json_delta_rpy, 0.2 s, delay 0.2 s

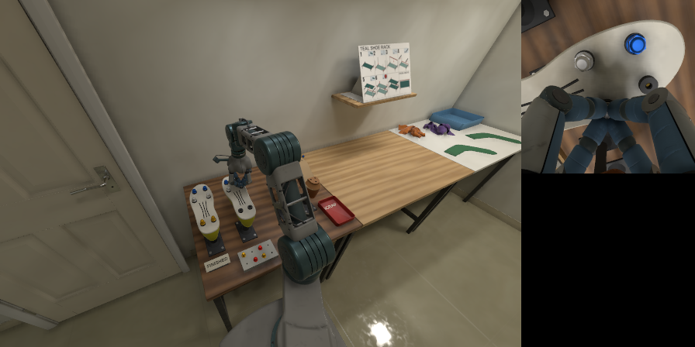R 652 -36 200, 0 0 -100, 42 -91 0, 6, tips 0 -15 153, 12 0 153, 0 11 152, -12 0 152. Base. Camera 18 130 795, 71 -30 -64, -39 -92 0

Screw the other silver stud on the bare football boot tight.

{"arm": {"position": {"x": 0.3, "y": -0.7, "z": 2.0}, "grip": 0.10, "thumb": {"thumb_x": 0.0, "thumb_y": -0.1, "thumb_z": -0.2}, "index": {"index_x": 1.2, "index_y": 0.0, "index_z": 1.0}, "middle": {"middle_x": 0.0, "middle_y": 1.2, "middle_z": 1.0}, "ring": {"ring_x": -1.3, "ring_y": 0.0, "ring_z": 1.2}}}
